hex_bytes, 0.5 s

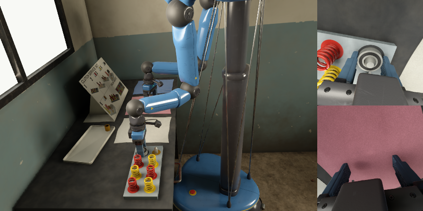R -113 715 1392, 0 100 0, 45 0 90, 94. L -144 712 898, 0 100 0, 8 0 100, 51. Base. Camera 1545, -5 48 88, 100 9 0

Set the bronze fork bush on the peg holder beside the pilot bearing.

8008008008008008000008027FF7AA800800800514800800800
